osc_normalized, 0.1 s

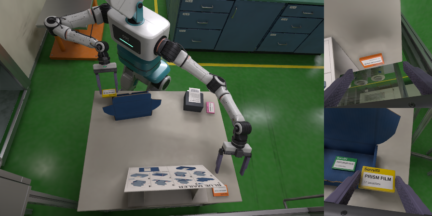R 359 32 921, 43 48 -77, 75 -66 0, 84. L 310 850 905, 50 34 -80, -55 83 1, 122. Base. Camera 745 618 1885, -45 -24 -86, -60 79 9

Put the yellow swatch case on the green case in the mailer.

[-0.057, 0.160, 0.001, 0.000, 0.000, 0.000, -0.25, 0.016, 0.025, -0.004, 0.010, -0.010, 0.003, -0.91, 0.000, 0.000, 0.000]
